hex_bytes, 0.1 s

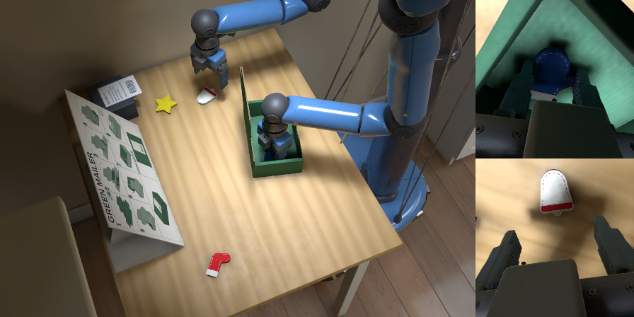R -121 1383 1103, 0 100 0, -79 0 61, 88. L 61 1451 873, 0 100 0, -60 0 80, 47. Base. Camera 1468, -3 86 51, 100 3 0

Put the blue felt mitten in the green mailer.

80080080080080080010C800800800800800800562800800800
